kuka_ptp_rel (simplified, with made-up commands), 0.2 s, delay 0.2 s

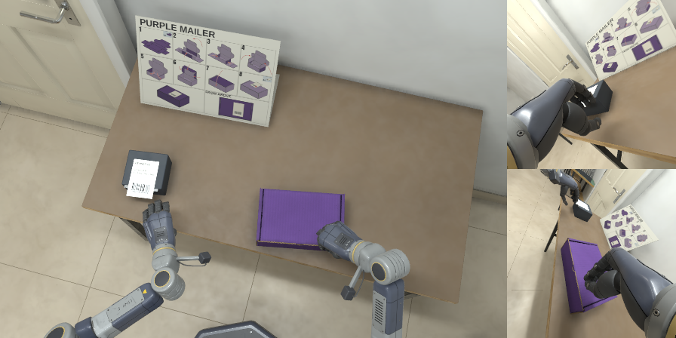R joints 93 46 -58 114 83 -94 -34, 377 -325 937, 11 9 -99, 76 63 14, 0, tips 14 39 123, 21 48 125, 4 49 125, -13 51 122, -28 53 110. L joints 39 47 -95 107 -18 -75 77, 549 83 873, 52 2 -85, -85 -8 -52, 33, tips 15 -23 124, 21 -71 125, 4 -71 126, -12 -71 121, -28 -73 109. Torso joints 521. Base. Camera 178 -110 2279, 31 -5 -95, -17 -99 -1

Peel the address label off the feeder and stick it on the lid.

R: GRIP(0.5)
L: PTP_REL {A1 4.83, A2 -0.81, A3 -6.13, A4 -4.42, A5 -14.41, A6 4.29, A7 10.52}
